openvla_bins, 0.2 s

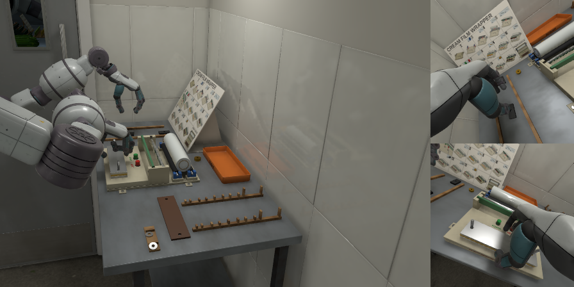R -367 41 1419, -9 84 54, 96 -8 28, 37, tips 22 19 143, 23 98 145, 9 54 89. L -379 -152 1694, -6 92 38, -96 6 -29, 40, tips 22 -28 153, 34 -88 154, 9 -88 154. Base. Camera 1476, 5 -92 -39

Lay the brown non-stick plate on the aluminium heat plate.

137 111 110 128 128 128 81 128 128 128 128 128 128 127 128 128 128 128 128 128 128 128 85 128 128 128 128 128 128 128 128 128 128 128 128
